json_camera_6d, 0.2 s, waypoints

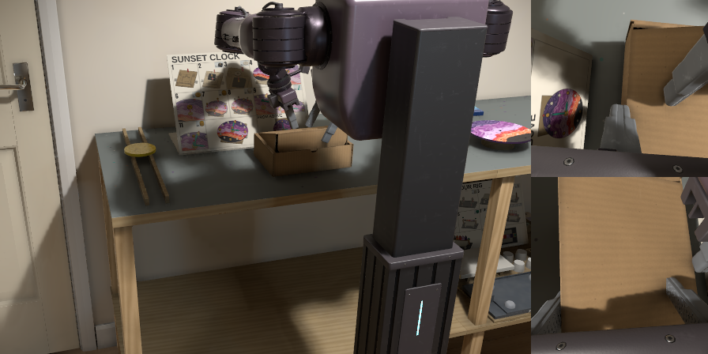R 149 -132 1765, -44 86 28, -33 -44 84, 105. L 84 -157 1855, 32 83 46, 31 37 -87, 0. Base. Camera 695, 2 -91 -41
{"right": {"position": [0.149, -0.132, 1.765], "rotation": [-0.838, -0.273, -0.473, -0.329, -0.438, 0.837], "gripper": 0.105}, "left": {"position": [0.084, -0.157, 1.855], "rotation": [0.896, -0.420, 0.142, 0.313, 0.370, -0.875], "gripper": 0.000}, "base": [0.000, 0.000, 0.000]}

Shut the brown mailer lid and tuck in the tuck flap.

{"right": {"position": [0.153, -0.117, 1.759], "rotation": [-0.847, -0.274, -0.456, -0.329, -0.404, 0.854], "gripper": 0.110}, "left": {"position": [0.085, -0.150, 1.856], "rotation": [0.899, -0.416, 0.139, 0.304, 0.363, -0.881], "gripper": 0.000}, "base": [0.000, 0.000, 0.000]}
